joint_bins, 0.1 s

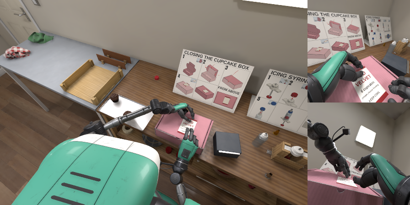R joints -14 22 -34 125 81 37 -69, 436 -69 135, 92 20 -35, 38 -16 91, 26, tips 15 26 124, 24 67 126, 6 67 125, -10 40 66, -21 40 60. L joints 46 29 -50 96 56 -44 43, 541 -48 108, -7 -67 -73, -96 24 -13, 11, tips 15 -37 125, 23 -56 125, 7 -70 130, -10 -40 66, -21 -39 60. Torso joints 299. Base. Camera 32 -150 913, 51 33 -79, 47 -88 -7

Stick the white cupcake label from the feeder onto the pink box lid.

122 138 142 137 143 119 126 122 128 123 128 128 133 128 128 133 128 128 128 128 128 128 128 122 133 129 140 121 126 136 27 128 128 128 128 128 128 128 133 126 128 128 128 128 128 128 128 128 128 128
